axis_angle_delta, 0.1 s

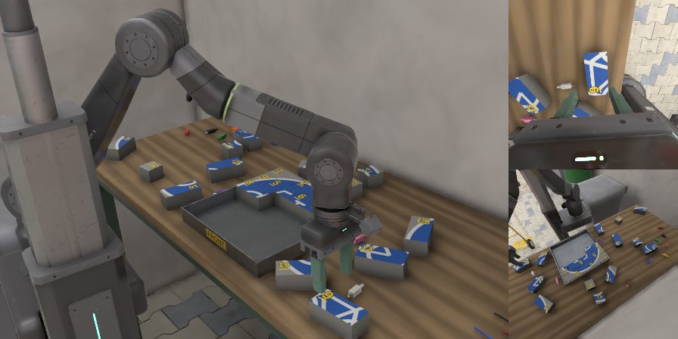R -442 -377 938, 1 0 -100, -19 98 0, 60. Camera -1097 134 1555, 79 -44 -43, -52 -85 -7

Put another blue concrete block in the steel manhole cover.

position: -2.2 0.5 -0.4; rotation: -0.23 0.97 0.08 0.4
